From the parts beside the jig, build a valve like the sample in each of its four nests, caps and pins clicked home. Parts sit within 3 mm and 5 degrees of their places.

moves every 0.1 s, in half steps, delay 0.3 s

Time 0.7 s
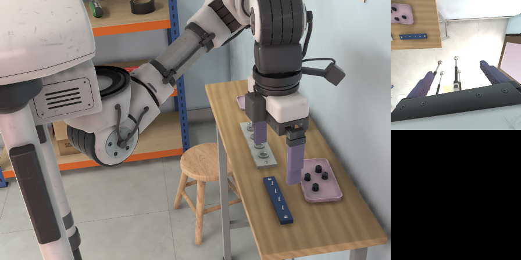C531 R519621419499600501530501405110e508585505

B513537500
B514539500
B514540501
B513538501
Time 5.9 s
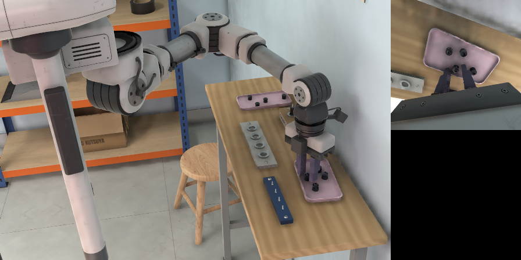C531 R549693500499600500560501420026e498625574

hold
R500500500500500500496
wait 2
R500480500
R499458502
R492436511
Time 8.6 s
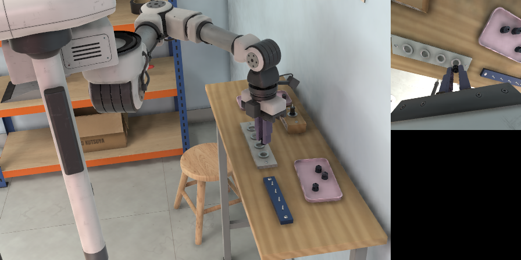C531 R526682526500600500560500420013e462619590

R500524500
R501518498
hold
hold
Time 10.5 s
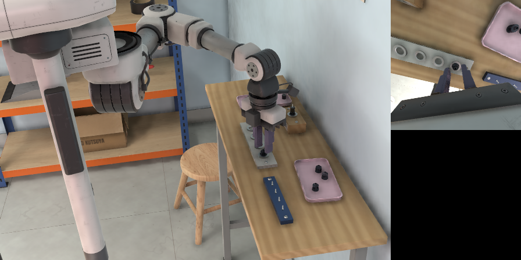C531 R526686525500600500560500420026e463621590

R567498408
R566502409
R559506419
R547510435
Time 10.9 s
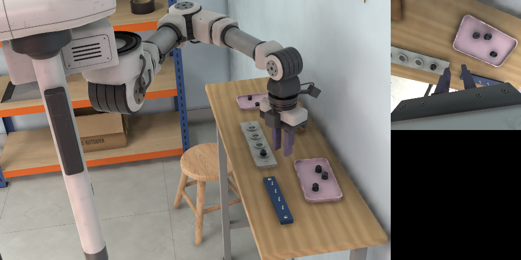C531 R538681509499600500560501420026e484619582

R529520462
R512524484
R505516496
hold
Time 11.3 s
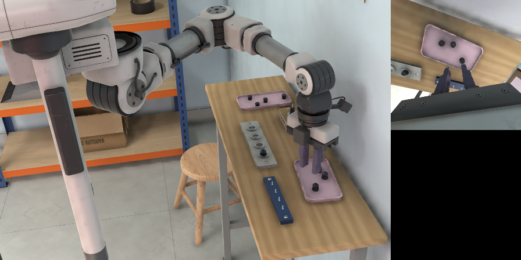C531 R550682492499600501560501420026e504619569

hold
hold
hold
R500516500
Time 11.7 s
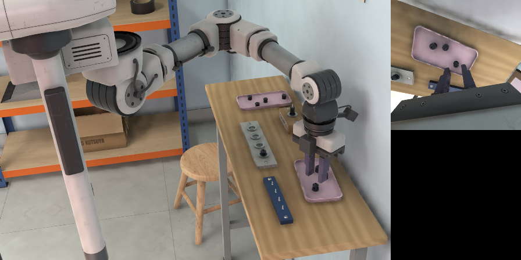C531 R552686490500600500560500420026e506621567

R500532500e502526501
R500534500e502526501
R500526500
R500514500
hold
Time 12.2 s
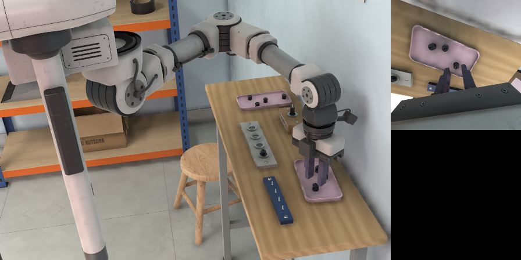C531 R552689490500600500560500420026e506623567

hold
R500500500500500500484
hold
hold
hold
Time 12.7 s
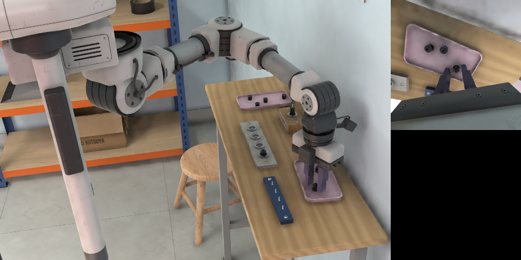C531 R552693490500600500560500420026e506625567

hold
hold
R500482500500500500496
R499462502
R493440510
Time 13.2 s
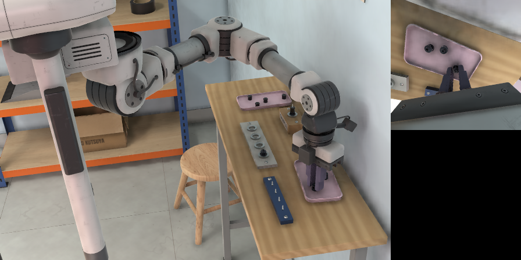C531 R552693490500600500560500420014e506625567

R485430524
R470448553
R455476576
R449494587
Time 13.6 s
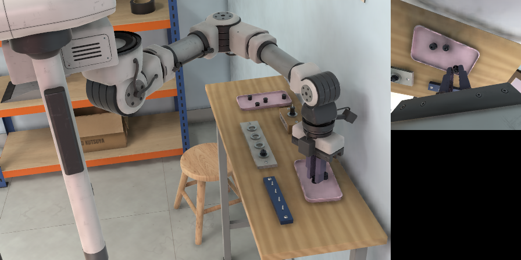C531 R551683491500600500560500420013e503619569

R448500589
R448502589
R448500589
R449500587
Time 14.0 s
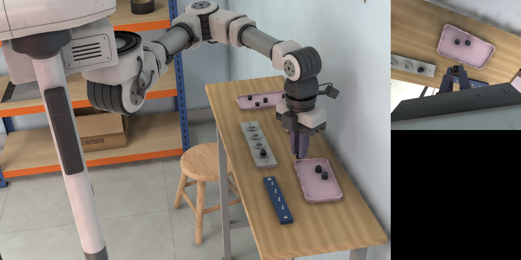C531 R543678505500600500560500420013e490617579

R452502584e398512529
R457508573
R467514558
R480520533
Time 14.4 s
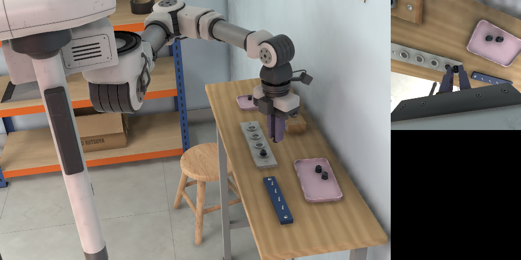C531 R530678526500600500560500420013e462619590

R493522512
hold
R500504500
R500500500
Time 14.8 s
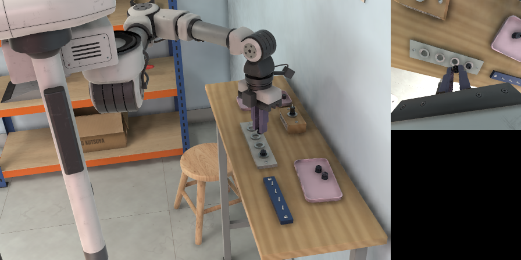C531 R524681536500600500560500420013e453621591

hold
hold
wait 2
R500514500
R500530500
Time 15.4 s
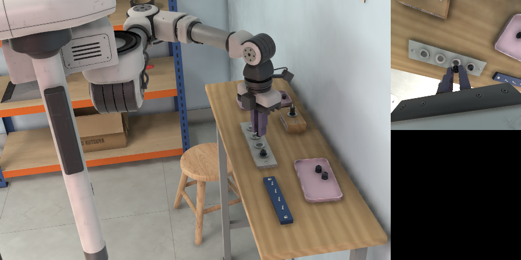C531 R524683537500600500560500420013e452621591

R500534500
R500530500
R500522500
R500516500
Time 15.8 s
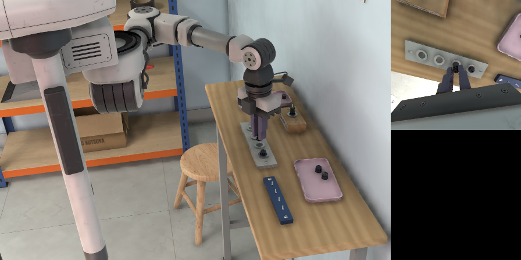C531 R524687537499600500560500420013e453624591

hold
hold
R500500500
hold
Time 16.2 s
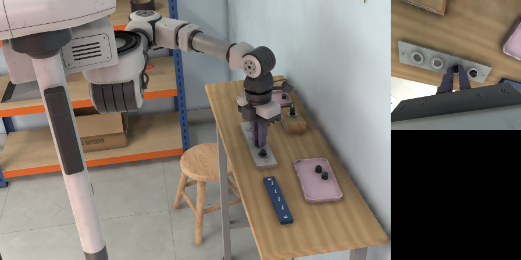C531 R524691537499600500560500420013e453625591

R500500500500500500513
hold
hold
hold
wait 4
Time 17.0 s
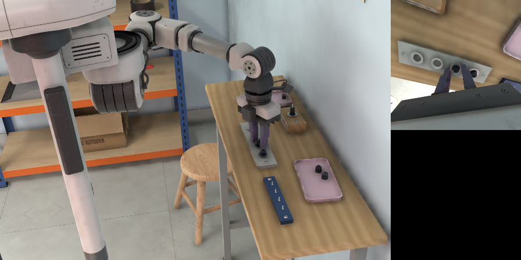C531 R524691537500600500560500420026e453625591

R500484500
R504466498500498500500
R518456483500490500500
R538456466500482500500
R557472450500474500500
R568490439500470500500
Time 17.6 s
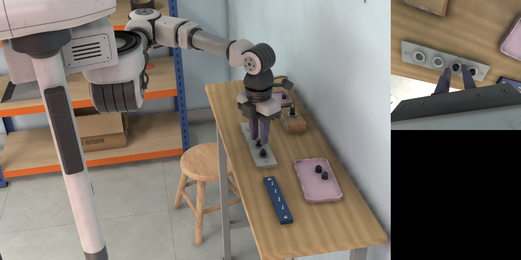C531 R524688536500600500561500420026e453623591

R572498434500468500500
R572500434500468500500
R571500436498468499500e590504460
R568502439498468499500e581510459
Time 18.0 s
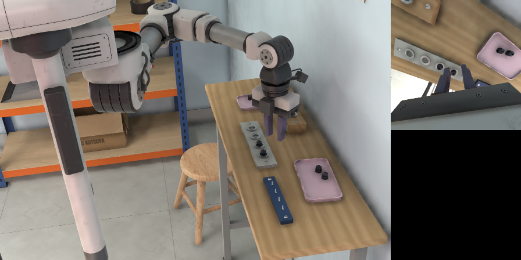C531 R536681527500600500574500432026e469620588

R557508448498472499500
R544516461500480500500
R526520479500490500500
R510520493501496498500
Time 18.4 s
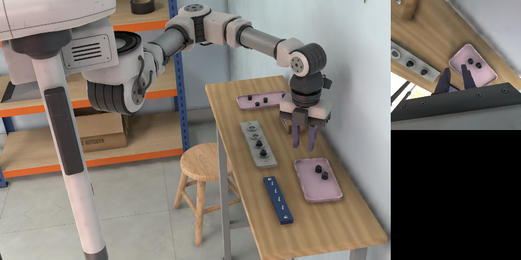C531 R553682512499600500589501455026e493621577

R501512498
R498504499498500499500
R500502500
hold
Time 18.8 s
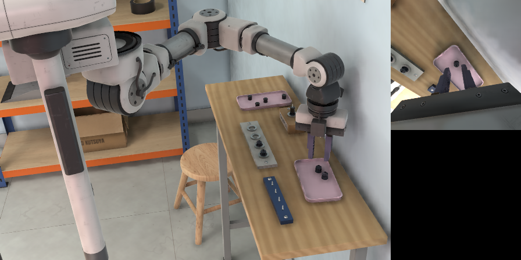C531 R557685508499600501592501461026e497622574

R500500500
hold
hold
R500516500
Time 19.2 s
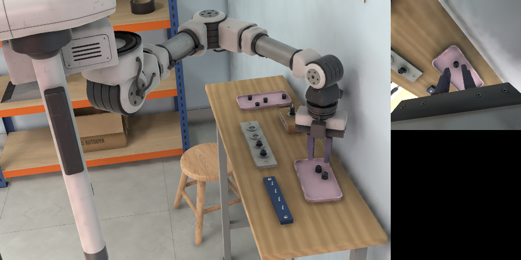C531 R557686508500600500592500461026e497623575

R501530498
R501534498
R500526500
R499514502
hold
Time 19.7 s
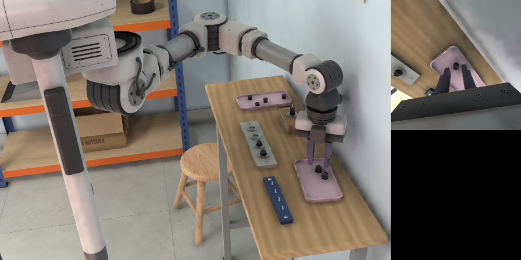C531 R557691507500600500592500461026e497625574

hold
R501500498500500500484
hold
R500500500
hold
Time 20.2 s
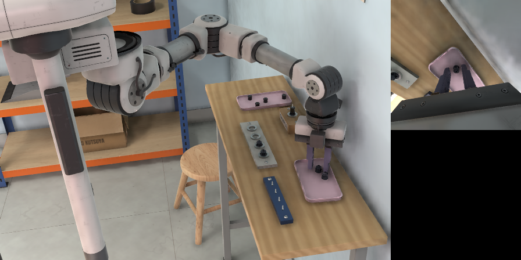C531 R557693508500600500592500461026e497626575

hold
hold
R500482500500500500497
R499462502500500500497
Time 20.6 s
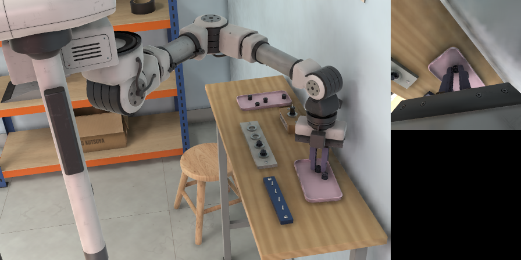C531 R557693507500600500592500461013e497626574

R493440510500504500497
R482430521500508500497
R462448544500516500506
R445476566502524501500
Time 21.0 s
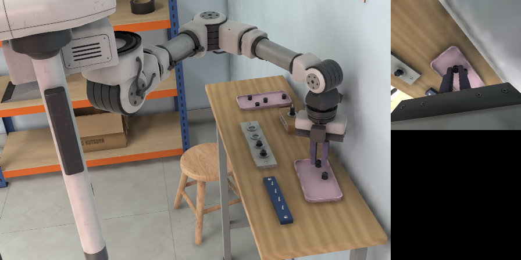C531 R557685508500600500592500460013e496622575

R438494576502528501500
R435500576502528501500e404512545
R434500578500528500500e400510537
R434500578500528500500e397508530
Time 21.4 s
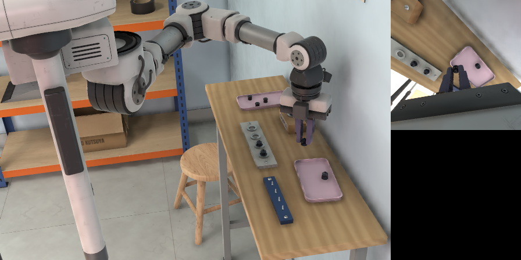C531 R548678518500600500586500449013e486618581

R435500576502528501500e396506525
R439502574502528501500e404506515
R447508563502524501500e416504509
R460514547502518501500
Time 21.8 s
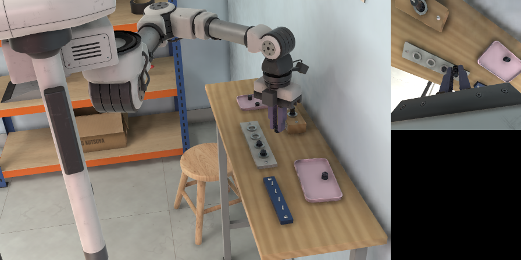C531 R534678535500600500573500432013e464620589

R477520528500510500500
R492522511
R498516503
hold
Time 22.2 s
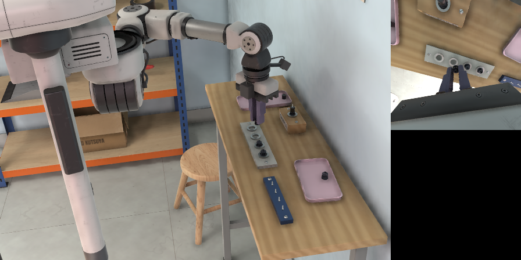C531 R523681547500600500561500421013e444622592

hold
hold
hold
hold
hold
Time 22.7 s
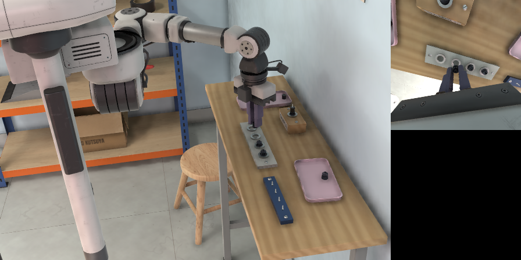C531 R523683548500600500561500421013e444623592

R500514500
R500528500
R500532500
R500530500
R500524500
R498516499
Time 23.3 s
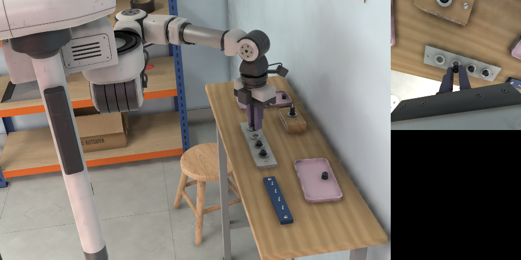C531 R523686548500600500561500421013e444624592

hold
R500502500
hold
hold
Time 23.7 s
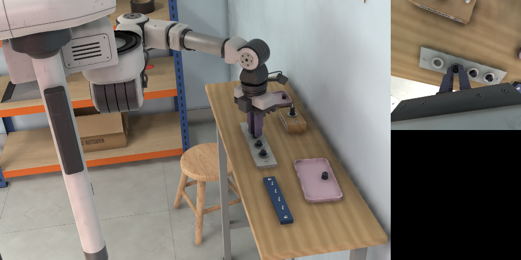C531 R523691548500600500561500421013e444627592

R500500500500500500513
hold
hold
hold
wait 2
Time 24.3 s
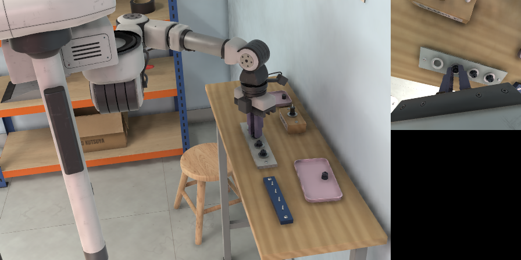C531 R523691548500600500561500421013e444627592

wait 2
R500482500
R504464495
R518456476
R536458452
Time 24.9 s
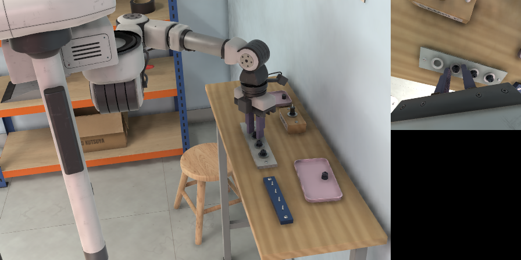C531 R523691548500600500561500421026e444627592

R553474432
R562492421
R563500417e611508476
R563500417e604508471
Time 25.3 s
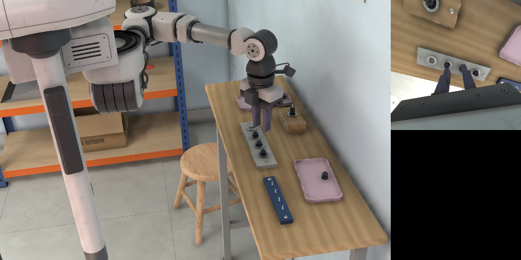C531 R528682541500600500561500421026e451622591

R564500418
R563500420
R563500420
R560502420
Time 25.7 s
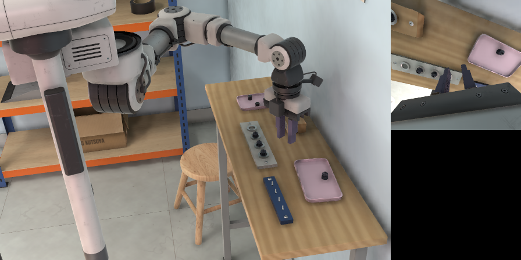C531 R542682523500600500561500421026e474622587

R552506431
R541514448
R524520471497500500500
R510522487
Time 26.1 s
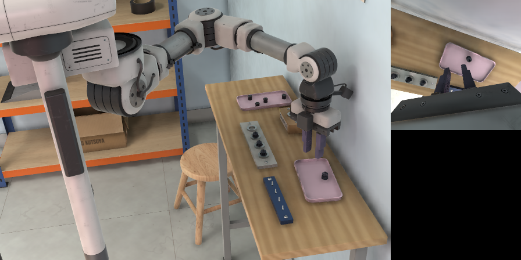C531 R555682506500600501561501421026e495622576

R502514497
R500504500
hold
hold
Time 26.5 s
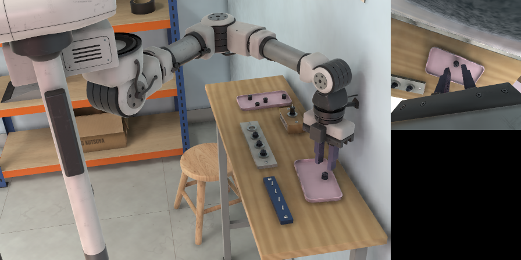C531 R560686500499600500561500421026e502624570

hold
R500516500
R500530500
R502534501
R500526500
R500514500
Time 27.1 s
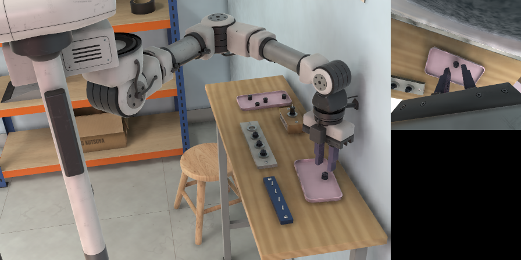C531 R560688501499600500561500421026e502626570

hold
hold
R500500500501500498484
hold
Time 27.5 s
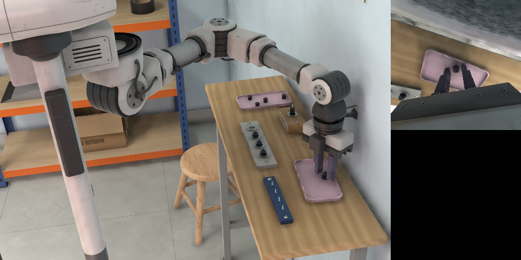C531 R560693501500600500561500421026e502627570

hold
hold
hold
hold
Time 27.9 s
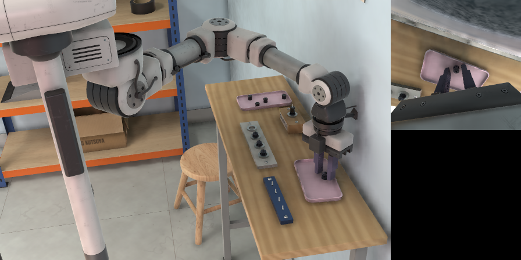C531 R560693501500600500561500421026e502627570

hold
R500500500499500502496
hold
hold
R500480500
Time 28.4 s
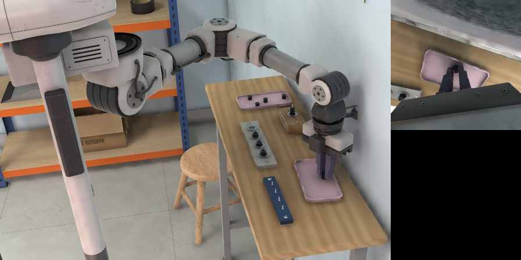C531 R560693501500600500561500421014e502627570

R498458503
R490438513
R481430528
R464450555
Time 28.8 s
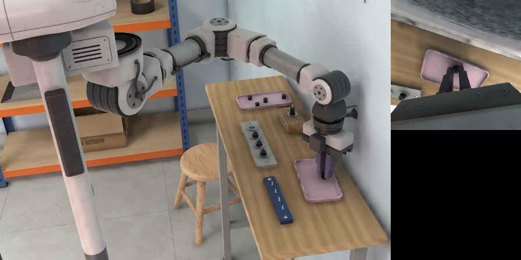C531 R560690501500600500561500421013e502625571

R450478580
R443496590502500501500
R441500591
R441500591e399506544
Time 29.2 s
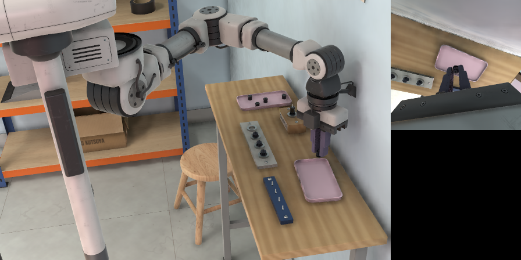C531 R555679507500600500561500421013e496620575

R441500591e397508537
R443502590e397508530
R443500590
R443500590
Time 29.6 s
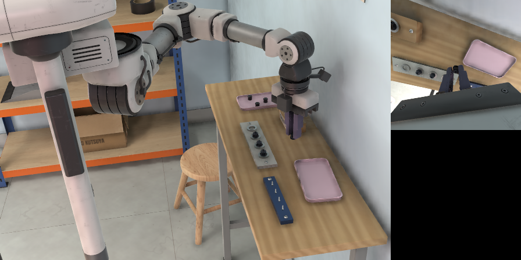C531 R543678527500600500561500421013e475620586

R444502588
R451506576
R462512561
R478520536
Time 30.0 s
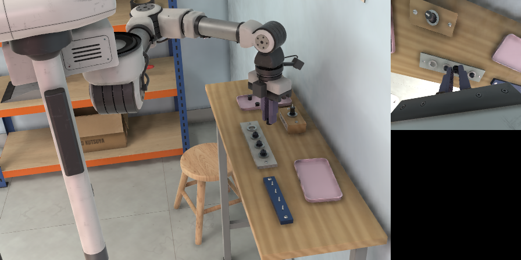C531 R530678546500600500561500421013e452621591

R492524514
R498516503
hold
R500500500501500498500
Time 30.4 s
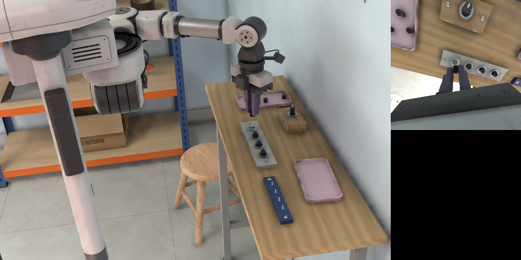C531 R522681559499600499561500421013e438623591

hold
hold
hold
hold
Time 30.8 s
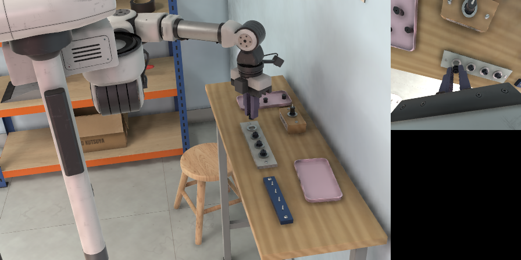C531 R522683559500600500561500421013e437624591

R498514499
R500528497
R501532498
R500530500
R500524500
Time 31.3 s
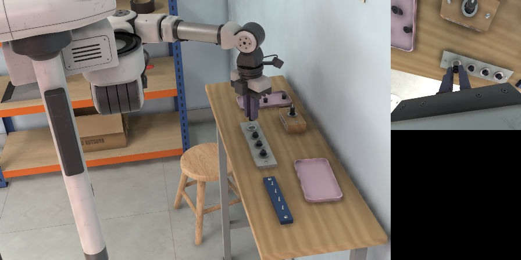C531 R521685559500600500561500421013e437624591

R500516500
R500508500
hold
hold
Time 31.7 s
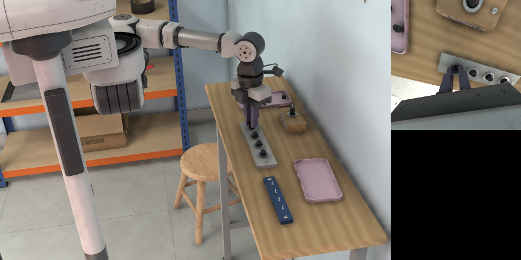C531 R522690559500600500561500421013e437627591

hold
R500500500500500500513
hold
hold
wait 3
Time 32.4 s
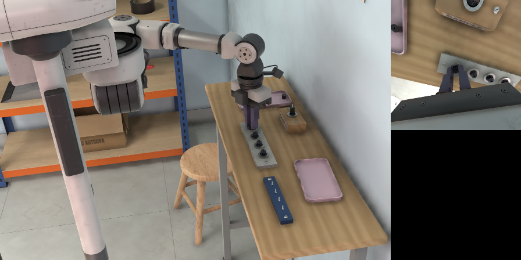C531 R521691559500600500561500421013e437627591

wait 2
R500482500
R500464503
R507452520500498500500
R516450545500494500500e500484500
